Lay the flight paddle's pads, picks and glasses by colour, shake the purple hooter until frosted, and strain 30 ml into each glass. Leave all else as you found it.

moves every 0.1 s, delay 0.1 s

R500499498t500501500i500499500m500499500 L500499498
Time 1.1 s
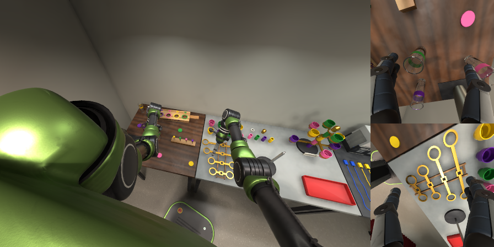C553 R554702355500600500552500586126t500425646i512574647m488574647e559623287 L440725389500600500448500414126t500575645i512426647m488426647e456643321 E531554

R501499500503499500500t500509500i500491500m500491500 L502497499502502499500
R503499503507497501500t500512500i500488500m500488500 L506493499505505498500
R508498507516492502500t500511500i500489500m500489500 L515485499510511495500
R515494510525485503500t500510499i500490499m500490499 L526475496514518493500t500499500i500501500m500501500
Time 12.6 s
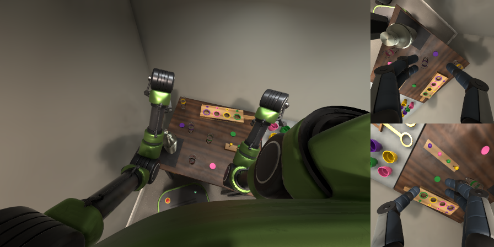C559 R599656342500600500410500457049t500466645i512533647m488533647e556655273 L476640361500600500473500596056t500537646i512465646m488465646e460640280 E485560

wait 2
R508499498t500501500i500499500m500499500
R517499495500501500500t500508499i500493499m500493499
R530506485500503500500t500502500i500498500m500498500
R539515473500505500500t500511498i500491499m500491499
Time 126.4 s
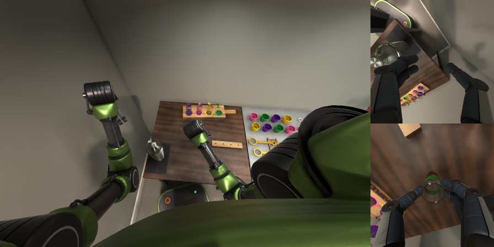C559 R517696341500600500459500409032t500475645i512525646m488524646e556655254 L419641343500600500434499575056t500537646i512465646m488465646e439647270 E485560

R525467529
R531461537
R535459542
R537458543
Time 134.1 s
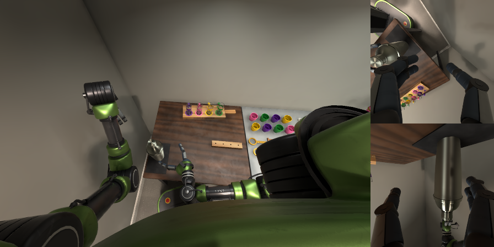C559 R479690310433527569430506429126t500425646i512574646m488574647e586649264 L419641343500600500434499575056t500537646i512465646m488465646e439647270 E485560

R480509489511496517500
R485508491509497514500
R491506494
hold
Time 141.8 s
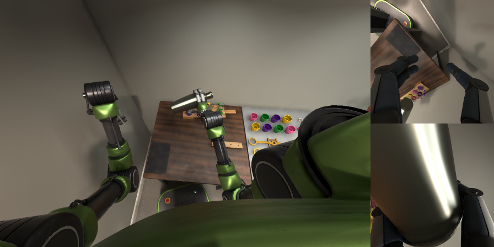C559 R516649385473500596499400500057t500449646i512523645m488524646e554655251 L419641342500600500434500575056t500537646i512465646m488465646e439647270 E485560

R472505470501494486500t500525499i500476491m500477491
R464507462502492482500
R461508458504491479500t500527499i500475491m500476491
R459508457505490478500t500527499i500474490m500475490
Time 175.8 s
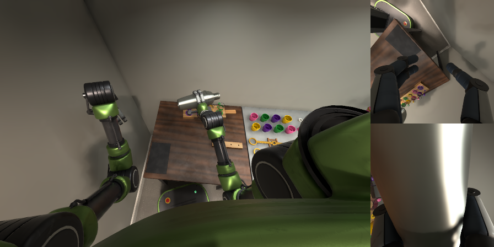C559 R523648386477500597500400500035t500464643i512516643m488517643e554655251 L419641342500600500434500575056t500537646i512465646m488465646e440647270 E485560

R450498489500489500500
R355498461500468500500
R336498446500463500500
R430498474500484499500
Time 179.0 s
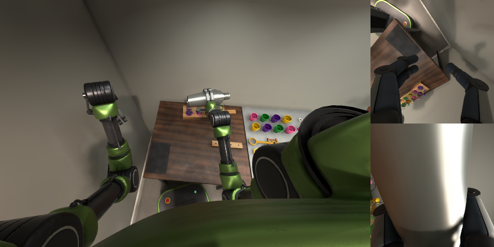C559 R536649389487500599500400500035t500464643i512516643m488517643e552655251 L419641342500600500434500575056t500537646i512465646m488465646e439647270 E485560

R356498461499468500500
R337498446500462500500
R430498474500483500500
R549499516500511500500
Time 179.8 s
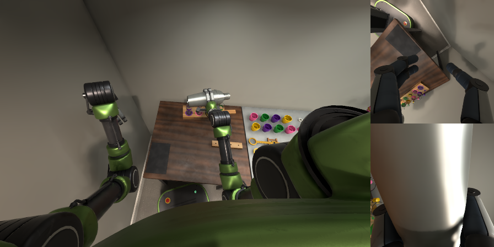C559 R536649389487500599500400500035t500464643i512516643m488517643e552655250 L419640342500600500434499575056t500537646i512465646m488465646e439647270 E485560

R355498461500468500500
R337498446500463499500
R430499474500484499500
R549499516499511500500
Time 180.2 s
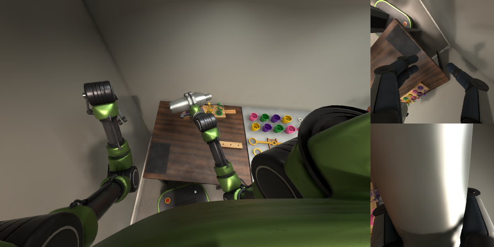C559 R498648378459500591500400500035t500464643i512516643m488517643e555655251 L419641342500600500434500575056t500537646i512465646m488465646e440647270 E485560

R645499540499532500500
R668499537499537500500
R573499513500516500500
R450498489500490500500
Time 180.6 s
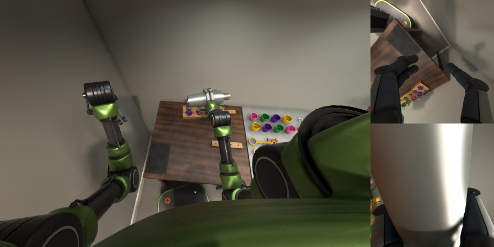C559 R536649389487500599500400500035t500464643i512516643m488517643e552655251 L419640342500600500434499575056t500537646i512465646m488465646e439647270 E485560

R355498461500468500500
R336497446500463500500
R430498474499483500500
R548499516499511500500
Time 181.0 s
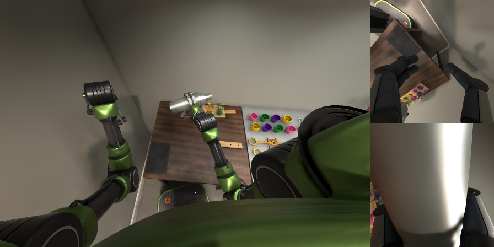C559 R498648378459500591500400500035t500464643i512516643m488517643e555655251 L419641342500600500434500575056t500537646i512465646m488465646e440647270 E485560

R645499540499532500500
R668499536500537500500
R574499513500516500500
R450499489500489500500
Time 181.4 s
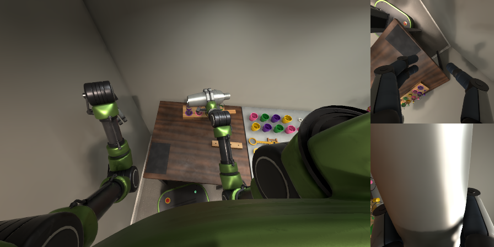C559 R536648389486500599500400500035t500464643i512516643m488517643e552655251 L419641342500600500434499575056t500537646i512465646m488465646e439647270 E485560

R355498461499468500500
R336498446499463499500
R430498474499484499500
R548498516500511499500
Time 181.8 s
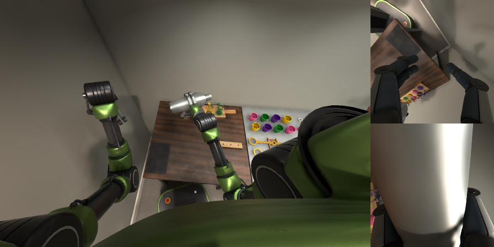C559 R498648378459500591500400500035t500464643i512516643m488517643e555655251 L419641342500600500434500575056t500537646i512465646m488465646e440647270 E485560

R645499540500532500500
R668499537500537500500
R574499513499516500500
R451498489499489500500
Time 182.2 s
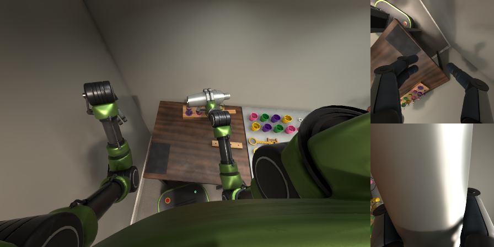C559 R536649389486500599500400500035t500464643i512516643m488517643e552655250 L419640342500600500434499575056t500537646i512465646m488465646e439647270 E485560

R355498461499468500500
R336498446500463500500
R430498474500484500500
R549499516500511500500
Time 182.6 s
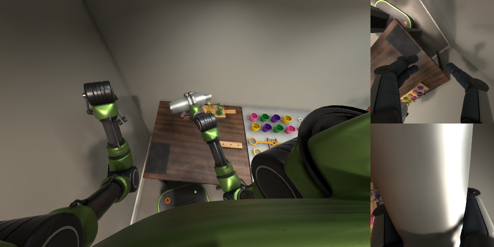C559 R498648378459500591500400500035t500464643i512516643m488517643e555655251 L419641342500600500434500575056t500537646i512465646m488465646e440647270 E485560

R645499540500533500500
R668499537499537500500
R573499513499516500500
R451498489499489500500
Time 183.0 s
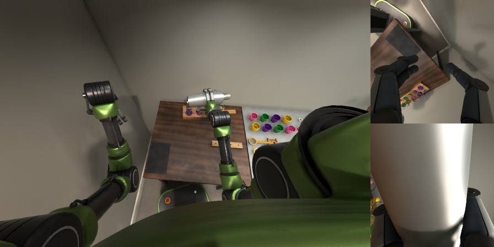C559 R536649389487500599500400500035t500464643i512516643m488517643e552655250 L419640342500600500434499575056t500537646i512465646m488465646e439647270 E485560

R355498461500468500500
R337498446500463500500
R430498474500484499500
R549499516499511500500
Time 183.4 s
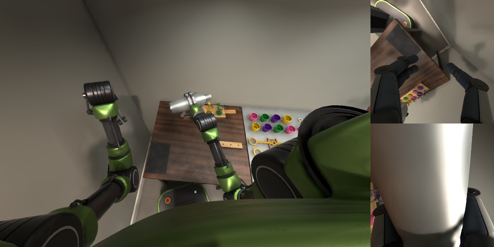C559 R498648378459500591500400500035t500464643i512516643m488517643e555655251 L419641342500600500434500575056t500537646i512465646m488465646e440647270 E485560

R645499540499532500500
R668499537499537500500
R573499513500516500500
R461498493500492500500
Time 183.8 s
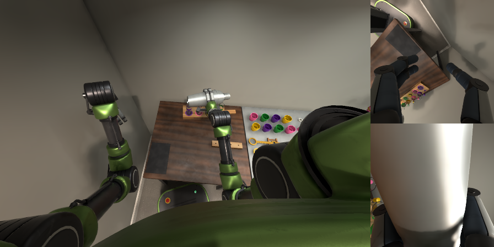C559 R536649389486500599500400500035t500464643i512516643m488517643e552655251 L419640342500600500434499575056t500537646i512465646m488465646e439647270 E485560

R416498486500483500500
R436498488
hold
hold
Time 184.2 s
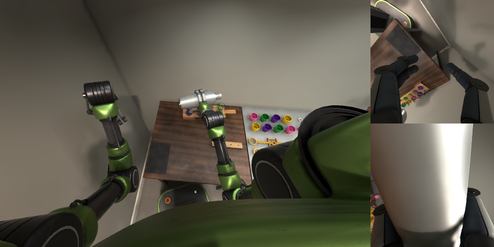C559 R517649386474500597500400500035t500464643i512516643m488517643e554655252 L419641342500600500434500575056t500537646i512465646m488465646e440647270 E485560

hold
hold
hold
R438498474499485500500
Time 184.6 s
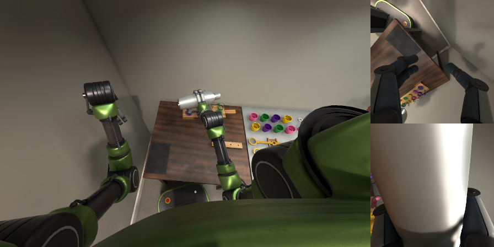C559 R516649385473500596500400500035t500464643i512516643m488517643e553655251 L419640342500600500434499575056t500537646i512465646m488465646e439647270 E485560

R397498456499475500500
R451498478499488500500
R554498517500513499500
R645499541500533499500
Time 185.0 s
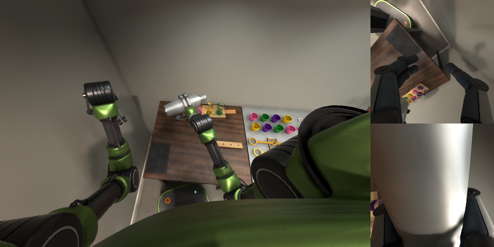C559 R498648378459500591500400500035t500464643i512516643m488517643e556655252 L419641342500600500434500575056t500537646i512465646m488465646e440647270 E485560

R667499537500538500500
R574499513499516500500
R452499489499489500500
R356498461500468500500
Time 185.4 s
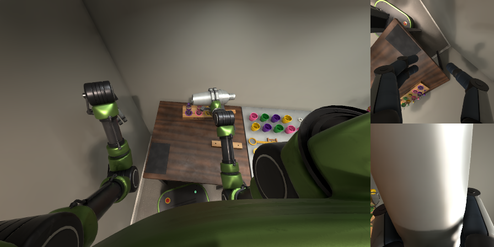C560 R535649388486500599500400500035t500464643i512516643m488517643e551655250 L418640342500600500434499575056t500537646i512465646m488465646e438647269 E485560

R337498446500463500500
R430498474500484500500
R548499516499511500500
R645499540499533500500
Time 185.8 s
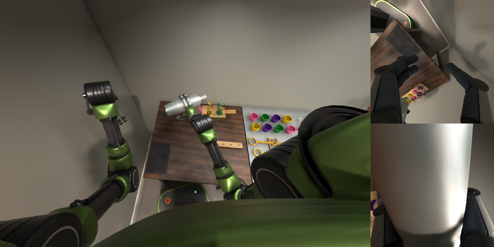C559 R498648378459500591500400500035t500464643i512516643m488517643e557655252 L419641343500600500434500575056t500537646i512465646m488465646e440647270 E485560

R668499537499538500500
R574499513500517500500
R451498489500489500500
R355498461500467500500
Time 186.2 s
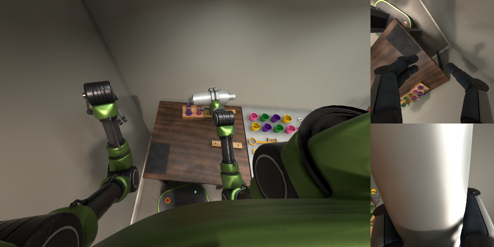C560 R535649389487500599501400500035t500464643i512516643m488517643e551655250 L418640342499600500434499575056t500537646i512465646m488465646e438647269 E485560

R336498446500462499500
R430498474499484499500
R548499515499511499500
R645499540499533500500
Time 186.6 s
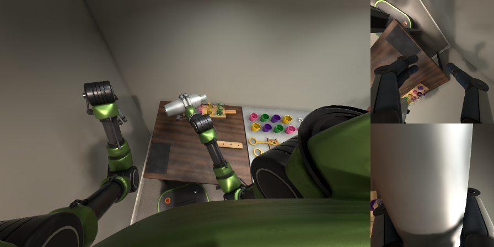C559 R498648378459500591500400500035t500464643i512516643m488517643e557655252 L419641343500600500434500575056t500537646i512465646m488465646e440647270 E485560

R668499537500537500500
R574499513500516500500
R450498489500489500500
R355498461499468500500
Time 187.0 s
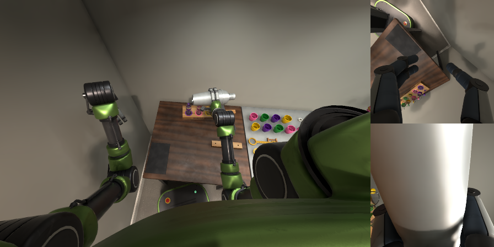C560 R535649388487500599500400500035t500464643i512516643m488517643e551655250 L418640342499600500434499575056t500537646i512465646m488465646e438647269 E485560

R336498446499463500500
R430498474499484500500
R549499516500511500500
R645499541500532500500
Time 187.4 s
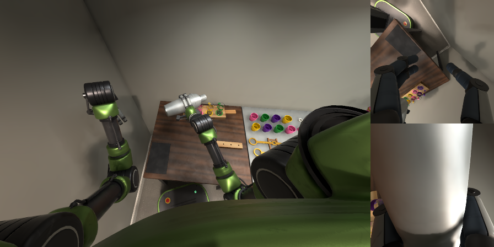C559 R498648378460500591500400500035t500464643i512516643m488517643e557655252 L419641343500600500434500575056t500537646i512465646m488465646e440647270 E485560

R668499537500537500500
R573499513499516500500
R450499489499490500500
R355498461499468500500
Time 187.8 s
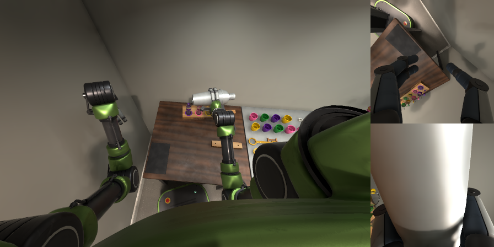C560 R535649389486500599500400500035t500464643i512516643m488517643e551655250 L418640342499600500434499575056t500537646i512465646m488465646e438647269 E485560

R337497446500463500500
R430498474500483500500
R548498516500511500500
R645499540500532500500
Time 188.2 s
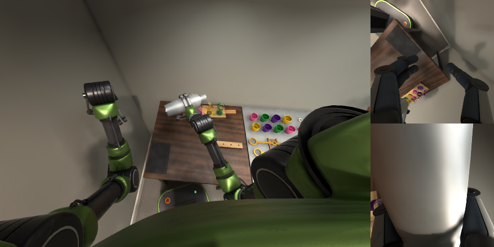C559 R498648378459500591500400500035t500464643i512516643m488517643e557655252 L419641343500600500434500575056t500537646i512465646m488465646e440647270 E485560

R668499537499538500500
R573500513499516500500
R450499489499489500500
R355498461500467500500
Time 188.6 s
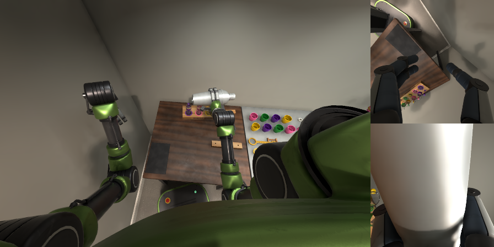C560 R535649389487500599501400500035t500464643i512516643m488517643e551655250 L418640342499600500434499575056t500537646i512465646m488465646e438647269 E485560

R337497446500463499500
R430498473500484499500
R548498515499511500500
R645499540499532500500
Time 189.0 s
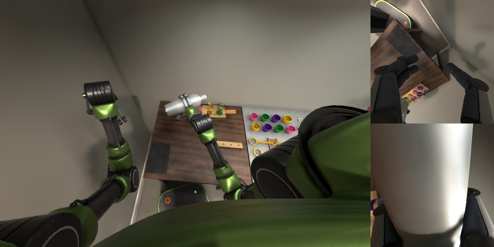C559 R498648378459500591500400500035t500464643i512516643m488517643e557655252 L419641343500600500434500575056t500537646i512465646m488465646e440647270 E485560

R668499537499537500500
R573499513500516500500
R450498489500489500500
R354498461500468500500
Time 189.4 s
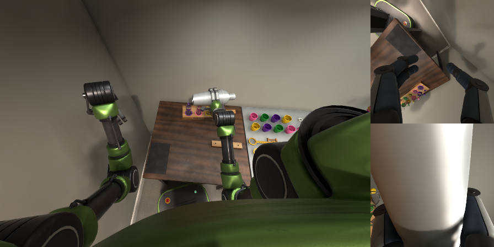C560 R535649388486500599500400500035t500464643i512516643m488517643e551655250 L418640342499600500434499575056t500537646i512465646m488465646e438647269 E485560

R336498446500463500500
R430498474499484500500
R549499516499511500500
R645499541499532500500
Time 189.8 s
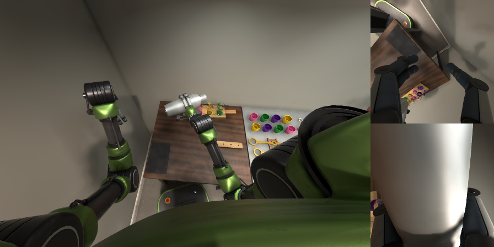C559 R498648378459500591500400500035t500464643i512516643m488517643e557655252 L419641343500600500434500575056t500537646i512465646m488465646e440647270 E485560

R668499537500537500500
R573499513500516500500
R460498492500492500500
R416498485499483500500
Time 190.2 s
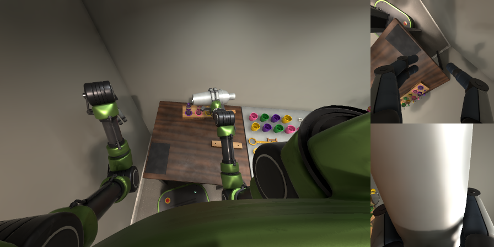C560 R536649389486500599500400500035t500464643i512516643m488517643e551655250 L418640342499600500434499575056t500537646i512465646m488465646e438647269 E485560

R436498488499487499500
R473498494
hold
hold
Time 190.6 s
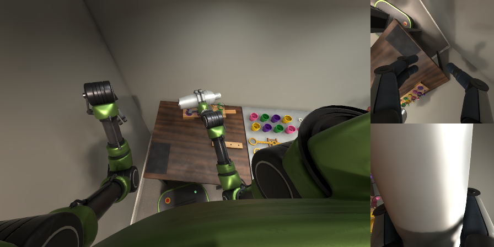C559 R517649386473501596500400500035t500464643i512516643m488517643e554655252 L419641342500600500434500575056t500537646i512465646m488465646e440647270 E485560

hold
hold
R500498499500500500500
hold
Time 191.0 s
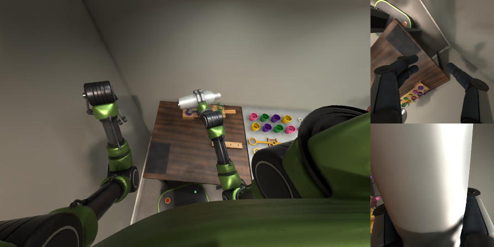C559 R516648385473500596500400500035t500464643i512516643m488517643e553655252 L419640342500600500434499575056t500537646i512465646m488465646e439647270 E485560

R500498498
R500498498
hold
hold
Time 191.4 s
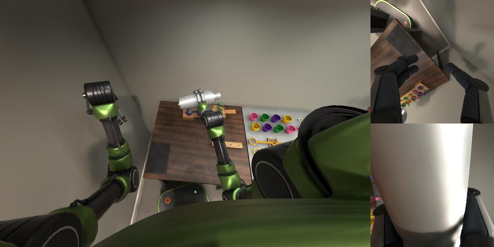C559 R516648385473500596500400500035t500464643i512516643m488517643e554655252 L419641342500600500434500575056t500537646i512465646m488465646e439647270 E485560

R439498474500485500500
R398498456500475500500
R451499477499488500500
R554499517499513499500
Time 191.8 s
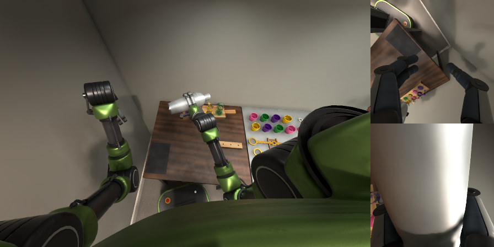C559 R501648380462500592500400500035t500464643i512516643m488517643e555655251 L419640342500600500434499575056t500537646i512465646m488465646e439647270 E485560

R645499540499534499500
R667499537500538500500
R573499513500517500500
R451499489500489500500
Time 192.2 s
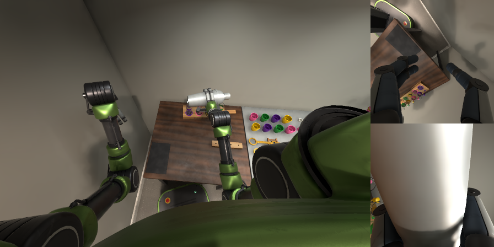C559 R536648389487500599500400500035t500464643i512516643m488517643e553655251 L419641342500600500434500575056t500537646i512465646m488465646e439647270 E485560

R356498461499468500500
R337498446499462500500
R430498474499484500500
R548499516500511500500
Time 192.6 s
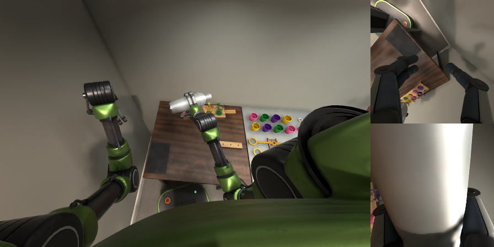C559 R498648378459500591500400500035t500464643i512516643m488517643e555655251 L419641342500600500434499575056t500537646i512465646m488465646e439647270 E485560

R644499540500533500500
R668500537500537500500
R573500513499516500500
R451499489499489500500
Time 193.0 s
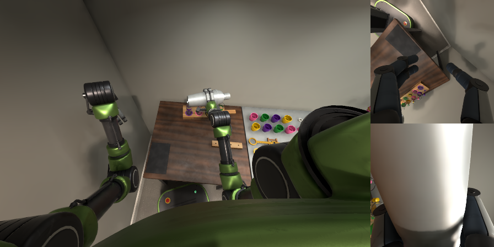C559 R536648389487500599500400500035t500464643i512516643m488517643e552655250 L419641342500600500434499575056t500537646i512465646m488465646e439647270 E485560

R355498461499467500500
R337497446500462499500
R430498474500484499500
R548498515500511500500
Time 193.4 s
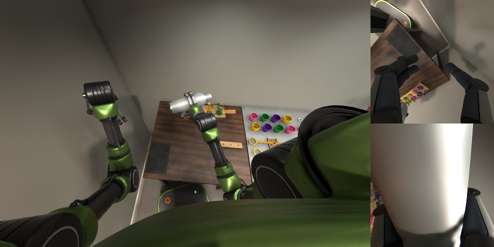C559 R498648378459500591500400500035t500464643i512516643m488517643e555655251 L419641342500600500434500575056t500537646i512465646m488465646e440647270 E485560

R645499540499533500500
R668499537499537500500
R573499513499516500500
R460499493500492500500
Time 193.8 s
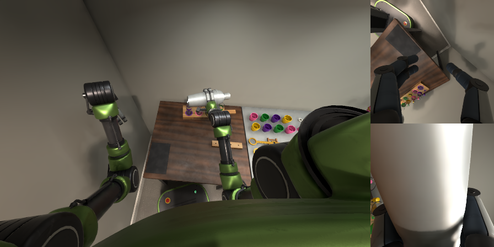C559 R536648389487500599500400500035t500464643i512516643m488517643e552655251 L419640342500600500434499575056t500537646i512465646m488465646e439647270 E485560

R416498486500483500500
R436498488
hold
R494498497499498500500
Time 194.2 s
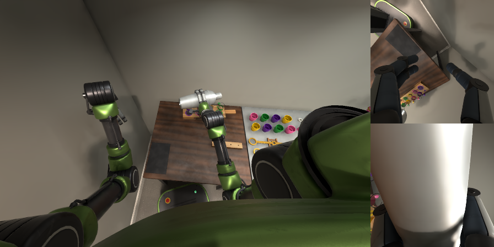C559 R517648386474500597500400500035t500464643i512516643m488517643e554655252 L419641342500600500434500575056t500537646i512465646m488465646e440647270 E485560

hold
hold
hold
R493497494500499497500
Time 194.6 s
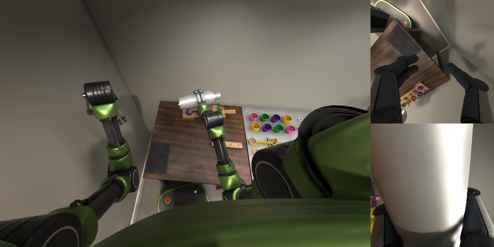C559 R516648385473500596500400500035t500464643i512516643m488517643e553655252 L419640342500600500434499575056t500537646i512465646m488465646e439647270 E485560

R486497488501497494500
R475496477503495489500
R466495468504493484500
R460496461505492480500
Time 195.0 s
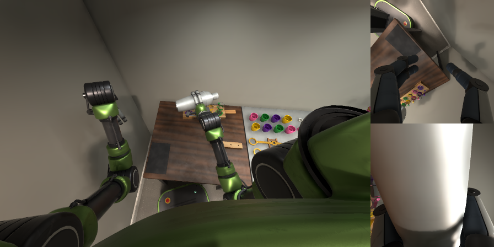C559 R511648381470501595492400498035t500464643i512516643m488517643e555655250 L419641342500600500434500575056t500537646i512465646m488465646e439647270 E485560

R458497459506492479500
R459500458507491478500
R460502459508491478500
R461504461509491479500
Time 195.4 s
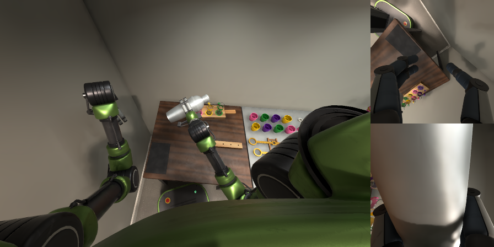C559 R497647368461502592469406489035t500464643i512516643m488517643e560654247 L419641342500600500434499575056t500537646i512465646m488465646e439647270 E485560

R462505462511491479500
R464507464511491480500
R465508464512491480500
R466509465513492480500
